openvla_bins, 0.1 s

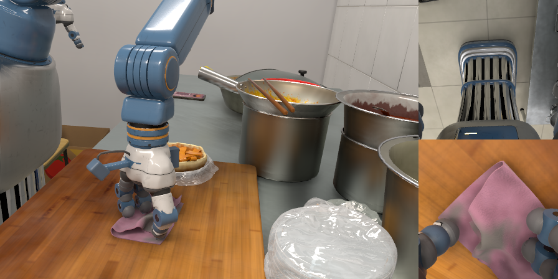R -94 114 581, -5 95 30, -58 -27 77, 54, tips 0 -36 116, 15 40 117, -15 41 117. L -497 -325 1240, -8 94 34, 99 10 -5, 115, tips 0 72 116, 15 -71 117, -15 -71 117. Camera 360, 8 -94 -34

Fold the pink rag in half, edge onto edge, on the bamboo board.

128 128 128 128 128 128 110 128 134 130 128 128 128 128 128 128 128 128 128 128 128 128 255 128 128 128 128 128 128 128 128 128
